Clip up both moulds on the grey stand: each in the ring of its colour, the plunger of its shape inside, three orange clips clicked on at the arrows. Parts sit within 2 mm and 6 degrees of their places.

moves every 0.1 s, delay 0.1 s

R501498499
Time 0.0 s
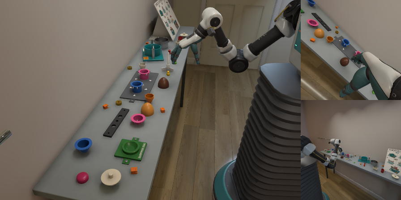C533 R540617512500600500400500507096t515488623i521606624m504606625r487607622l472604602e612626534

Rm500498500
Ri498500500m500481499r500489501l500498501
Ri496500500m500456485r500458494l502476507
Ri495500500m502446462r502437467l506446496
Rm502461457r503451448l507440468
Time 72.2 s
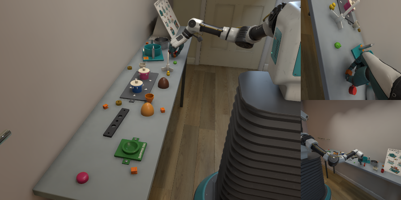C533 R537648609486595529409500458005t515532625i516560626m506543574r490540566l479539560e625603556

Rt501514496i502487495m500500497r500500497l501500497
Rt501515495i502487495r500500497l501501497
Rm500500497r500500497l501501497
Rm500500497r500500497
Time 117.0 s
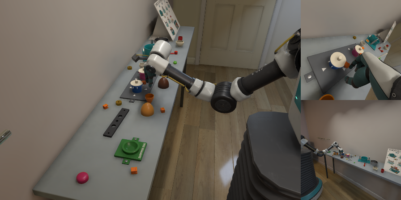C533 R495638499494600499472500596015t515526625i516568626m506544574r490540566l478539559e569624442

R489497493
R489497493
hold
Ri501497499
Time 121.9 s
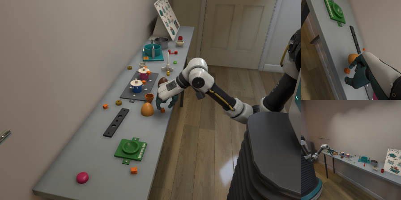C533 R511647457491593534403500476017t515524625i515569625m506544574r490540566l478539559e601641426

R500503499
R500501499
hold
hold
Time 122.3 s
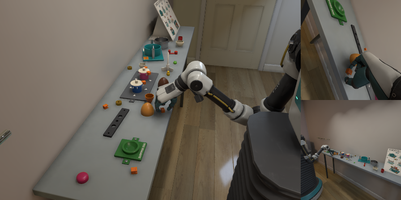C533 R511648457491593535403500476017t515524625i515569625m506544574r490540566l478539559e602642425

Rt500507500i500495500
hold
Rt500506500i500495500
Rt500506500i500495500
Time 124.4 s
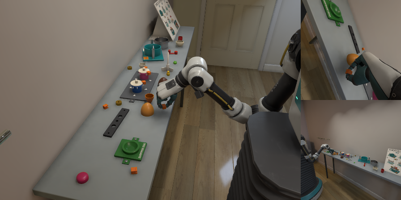C533 R511641459493594534402500481003t515535625i515560626m507544563r490541557l478541552e597640427

R472472522499513501500m500501500r500502499l500501499
R464482527499514501500
R461489530499514501500
R459495530499514501500
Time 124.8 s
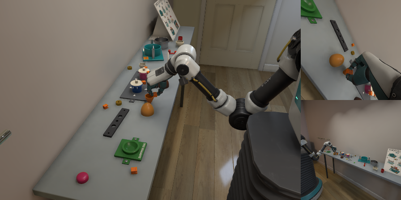C533 R498633469499594533400499499003t515535625i515560626m507545563r490543556l478542551e580634432

R460500530500514501500
R461504529500513501500
R464506528500512501500
R471508525500511501500
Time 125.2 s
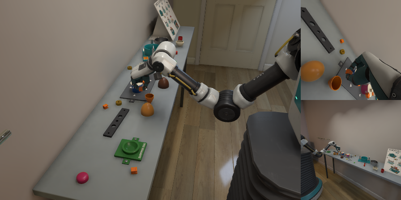C533 R483635481504595531402499517003t515535625i515560626m507545563r490543556l478542551e567626434

R482510519500509501500
R492509511500505501500
R498504505501502501500
hold
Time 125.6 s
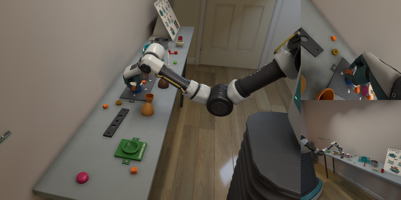C533 R478638487506595530403498526003t515535625i515560626m507545563r490543556l478542551e563623435

hold
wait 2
R501499500
R501499502501500500500
R502499504
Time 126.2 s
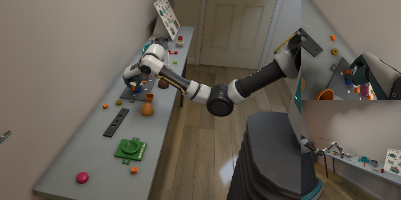C533 R478638488506595531403498526003t515535625i515560626m507545563r490543556l478542551e563623436

R502498505
R502498504
R502498503
R502498503
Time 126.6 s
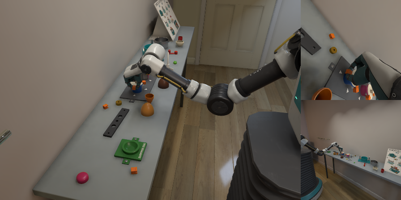C533 R478638490506595531403498526003t515535625i515560626m507545563r490543556l478542551e564623437

hold
R501498501
hold
hold
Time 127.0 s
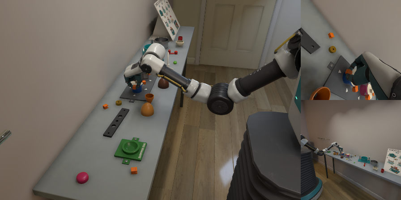C533 R478638491506595531403498526003t515535625i515560626m507545563r490543556l478542551e564623438

Rt501508498i501492498
Rt499500500i500499500
Rt500498500i500502500
Rt500496500i500504500
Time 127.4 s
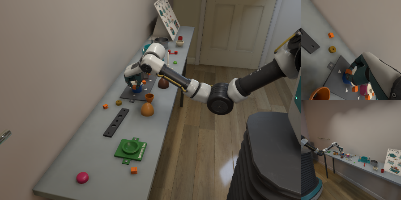C533 R478638491506595531403498526005t515533625i515561626m507545563r490543556l478542551e564623438

Rt500491499i500508499m500500502r500499502l500499501
Rm500498506r500496504l501497503
Rt500496500i500503500m500499504r500499505l500499504
Rm500500506r500499503l500499503
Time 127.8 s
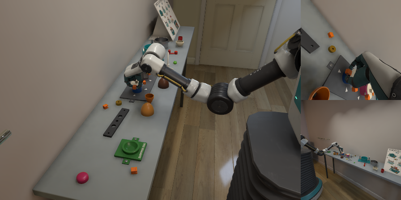C533 R478638491506595532403498526016t515525624i515569625m507544567r490540559l478540553e564623438

R500498496m500500506r500501505l501499505
R499498491501499500500
R499498487501499499500l501500504
R499499486501499498500r500500502
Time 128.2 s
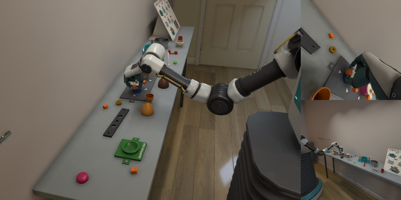C533 R478638489506594532403498525016t515525625i515569626m507544573r490541564l479539558e564623436

R504499487501500498500m499500501
R512499490502500498500r500499501
R514499493m500500501
R510498499
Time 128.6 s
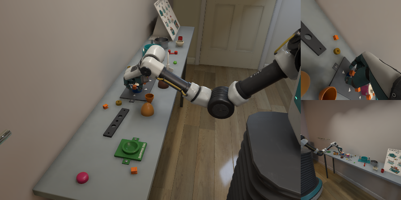C533 R480639485508594534403500524015t515526625i516569626m506544574r490541566l479539560e565626433

R506498505
R504497508
R504497509
R506497511i499499500
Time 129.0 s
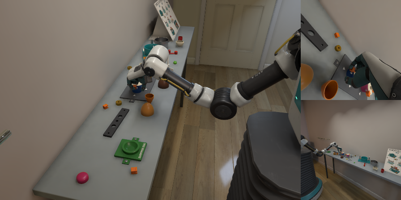C533 R482639486508594534403500524015t515526625i516568626m506544574r490540566l479539560e567626435

R506497511501500500500
hold
R504498507i496499499
R501499501
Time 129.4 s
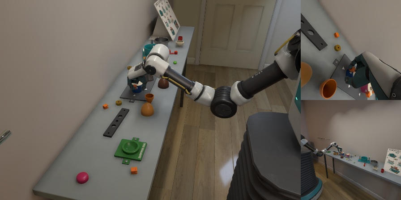C533 R483638487507594533403500522015t515526625i518568626m506544574r490540566l479539560e568626437

R500498497i495499499
R499497494
R499489493
R499476494i498498500
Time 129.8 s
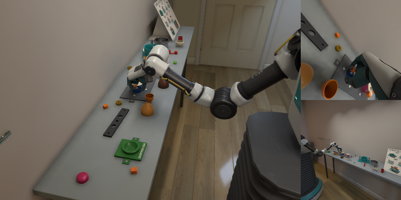C533 R482638486508594534403500523015t515526625i514568625m506544574r490540566l479539560e566626434

R499473495i499499500
R499483496i500499500
hold
Ri501500500
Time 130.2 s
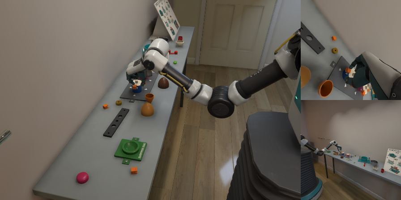C533 R482631484508594534403500524015t515526625i515568625m507544574r490540566l479539560e563624434

hold
R502497499t500499500i500502500
R504493495500499500500
R507489491500496500500
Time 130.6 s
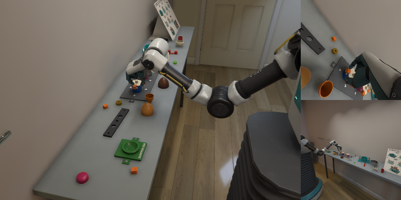C533 R482631484508594534403500524016t515525625i515569625m506544575r490540566l479539560e563624434

R510488487500491500500
R512488485500486500500
R513489484500484500500
R514490484500483500500
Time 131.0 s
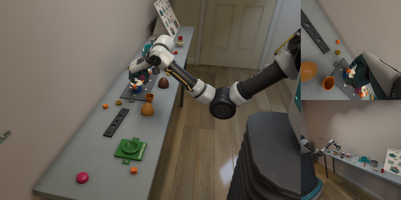C533 R486626478502594535400500507017t515525625i515569625m506544575r490540566l479539560e567626434

R514490484499482500500
R513490484499483500500
R512490485499484500500
R511493487499486499500
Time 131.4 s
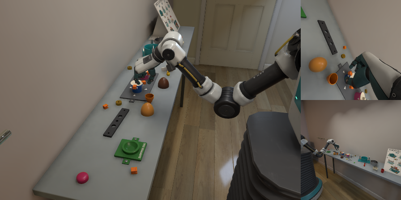C533 R491623472494594534401500484017t515525625i515569625m506544575r490540566l479539560e572628439

R507495492
R503497496500497500500
hold
hold
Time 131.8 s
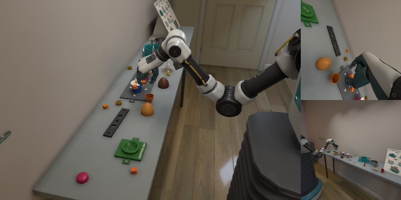C533 R492622471492594533403500476017t515525625i515569625m506544575r490540566l479539560e574628441

hold
B501503500
B505510500
B510521500
B515533499
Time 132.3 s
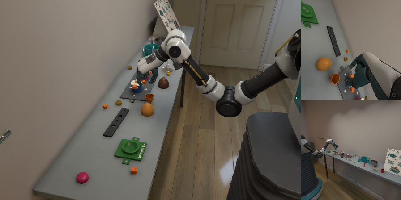C533 R491622469492594533403499477017t515525625i515569625m506544575r490540566l479539560e570628436

B520542499
B524549500
B526554500
R500499500 B526556499
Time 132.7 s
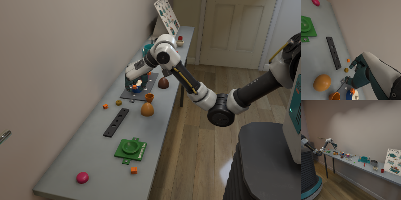C533 R477622451492594533403500477017t515525625i515569625m506544575r490540566l479539560e556628418

B526557499
B526556499
B524550499
B521544500
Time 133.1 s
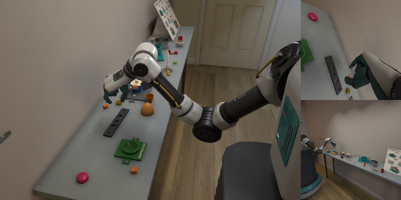C533 R460622430492594534403500477017t515525625i515569625m506544575r490540566l479539560e540628398

B517536500
B512525499
B506514499
hold
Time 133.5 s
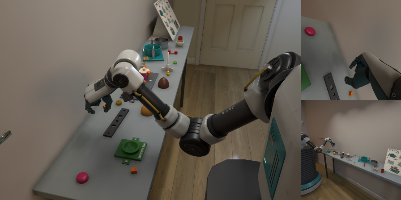C533 R450622418492594534403500477017t515525625i515569625m506544575r490540566l479539560e532628388

hold
hold
hold
hold
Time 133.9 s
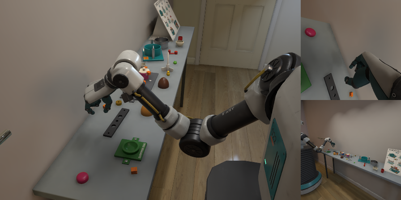C533 R451622419492594533403500477017t515525625i515569625m506544575r490540566l479539560e532628388

hold
hold
hold
hold
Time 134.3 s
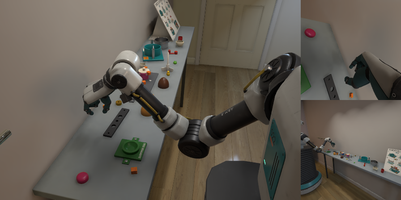C533 R450622418492594533403500477017t515525625i515569625m506544575r490540566l479539560e532628388

hold
hold
R506500492500494500500
R512502485500487500500
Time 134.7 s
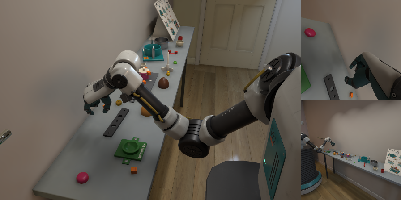C533 R451623418491594533403500475017t515525625i515569625m506544575r490540566l479539560e533628388

R516504481500483500500
R517504480500481500500
R517504479499481500500
R517505479499480500500
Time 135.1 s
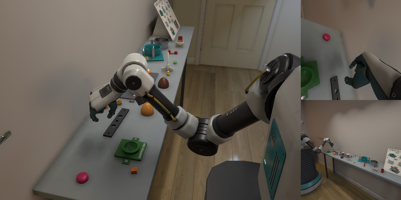C533 R457625410483594530412500452017t515525625i515569625m506544575r490540566l479539560e542630393

R517505479499480499500
R517505479499480499500
R516505479499481500500
R516505479499481500500
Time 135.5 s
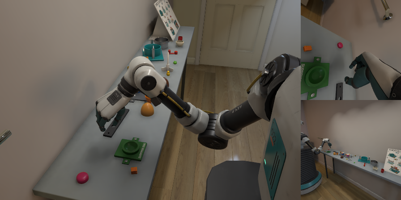C533 R463627402476594524429500430017t515525625i515569625m506544575r490540566l479539560e551629399

R516505479499480499500
R517505480500480499500
R516506480500481500500
R516506480500481500500
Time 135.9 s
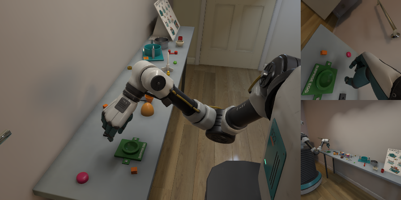C533 R470630394471594517450500413017t515525625i515569625m506544575r490540566l479539560e558628403

R516506479499480499500
R516506479499480499500
R516506480499481500500
R516507480500481500500
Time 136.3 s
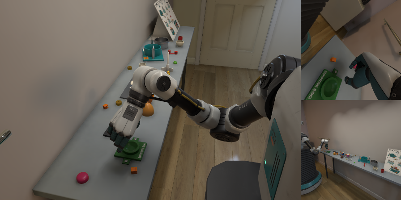C533 R476633385468595508475500403017t515525625i515569625m506544575r490540566l479539560e561628404

R516507480500480499500
R515508480500480499500
R512510484500482499500
R509512487500484499500
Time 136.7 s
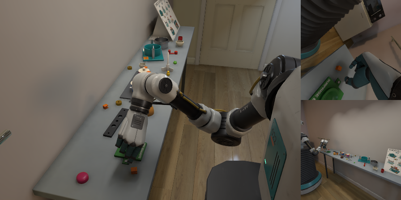C533 R481637378468595499502500400017t515525625i515569625m506544575r490540566l479539560e560631400

R506508492500490499500
R503502496500496500500
hold
hold
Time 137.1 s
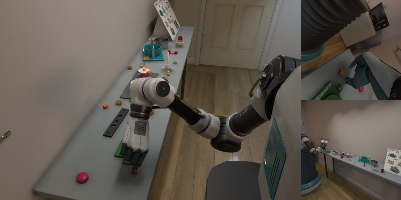C533 R483640376469595497511500401017t515525625i515569625m506544575r490540566l479539560e560632397

hold
R499506499
R499514499
R500517499
R500515499
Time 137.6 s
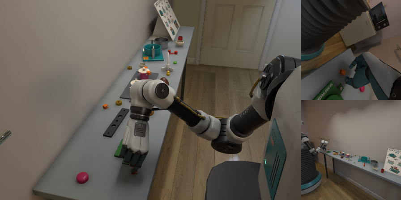C533 R483643376469595496511500401017t515525625i515569625m506544575r490540566l479539560e561634394

R501511499
R501508499
R500504499
hold
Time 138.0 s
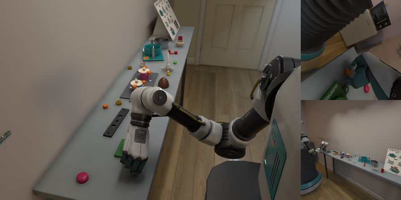C533 R483648376469595496511500401017t515525625i515569625m506544575r490540566l479539560e562635392

hold
hold
Rt500506500i500495500
hold
Rt500506500i500495500
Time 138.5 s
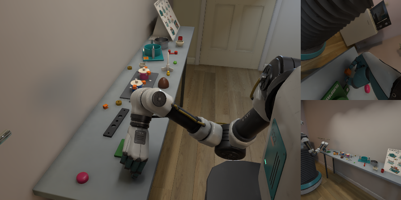C533 R482648376469595497511500401013t515527625i515567626m506544575r490540566l479539560e562635392

Rt500505500i500495500
Rt500505500i500495500
Rt500505500i501494500
Rt500502499i500498499
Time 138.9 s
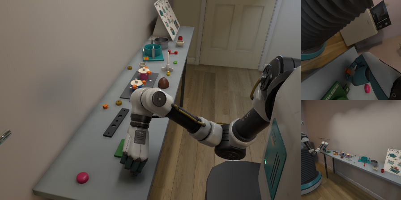C533 R482648376469595497511500401005t515533625i515562626m506544575r490540566l479539560e562635392

Rt500507498i501493498m500500499r500500499l500500499
Rt501512496i502488496m500500497r500500497l500500497
Rt501515495i502486495
Rm500500497r500500497l501500497
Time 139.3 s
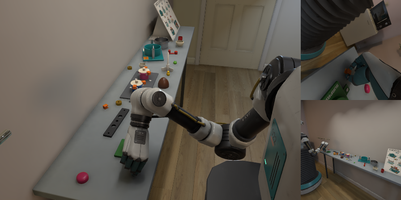C533 R482648376469595497511500401003t515534624i516560625m507544573r490540564l479539558e562635392

Rt501515495i502486495m500500497r500500497
Rm500500497l501501498
Rt502515495m500500497r500500497l500500498
hold
R501497499m500500497r500501497l500500498
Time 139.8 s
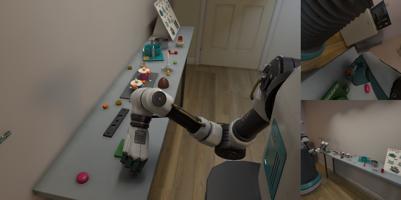C533 R482648376469595497511500401002t515535624i516560625m507544568r490540560l479540554e562635392

R500490500500501500500
R499481503500503500500m500500497l500501498
R495472513500506500500m500500497r499501498
R491467523500510500500
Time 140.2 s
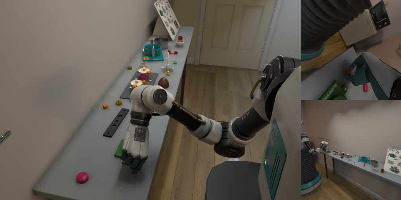C533 R482644377469595497508500400002t515535624i516560625m507544565r490541557l479540552e561632398

R488467532500512500500
R488472534500511500500m500501499r500502499l500501499
R489478529500509500500
R492485520500507500500
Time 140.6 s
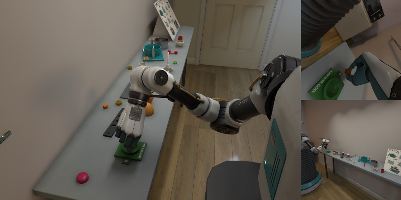C533 R478632390469595502493500400003t515535624i516560625m507545563r490543556l478541551e561620414

R495491510
hold
R500498500
hold
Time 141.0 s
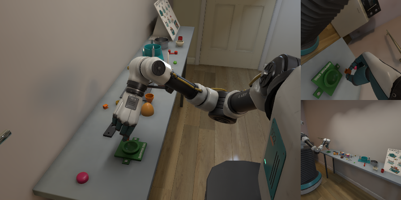C533 R476629394469595503489500401003t515535624i516560625m507545563r490543555l478542551e561618416

hold
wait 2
R500499498
hold
hold
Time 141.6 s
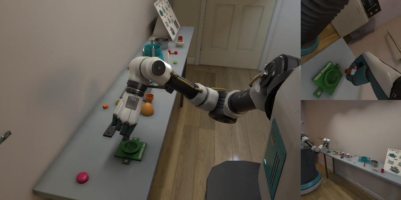C533 R476630395469595503489500401003t515535624i516560625m507545563r490543555l478542551e561618415

R501499499
hold
hold
B500498500
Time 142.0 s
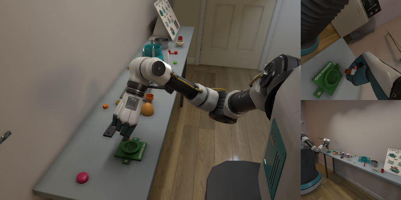C533 R476630395469595503489500401003t515535624i516560625m507545563r490543555l478542551e561618416

B500492500
B500483500
B499475500
B499467500
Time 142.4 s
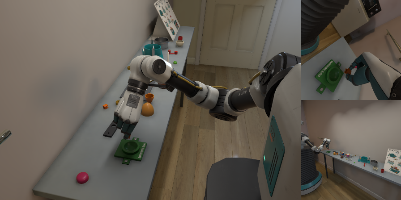C533 R477630401469595504489500401003t515535624i516560625m507545563r490543555l478542551e563617422

B499460500
B499455500
B499452500
B499451500
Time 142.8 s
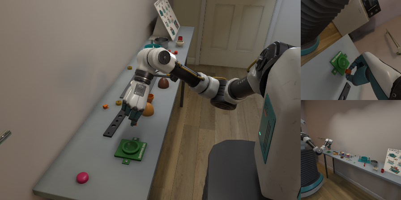C533 R483630420469595503489500401003t515535624i516560625m507545563r490543555l478542551e568618441

B499449500
B498451500
R500498498 B498454500
B499459500
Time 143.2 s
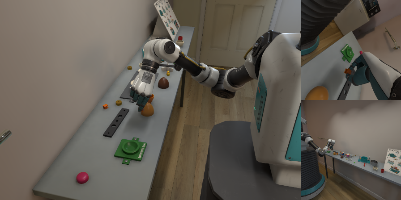C533 R488630441469595503489500401003t515535624i516560625m507545563r490543555l478542551e573618461

B499464500
B499471500
B500479500
B500487500
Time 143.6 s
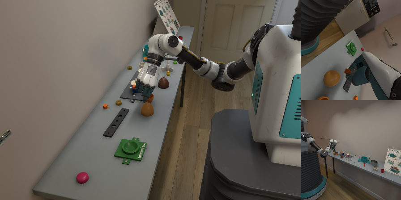C533 R492630453469595503489500401003t515535624i516560625m507545563r490543555l478542551e576618473

hold
hold
R497497507500503500500 B500500500
R492496519500506500500
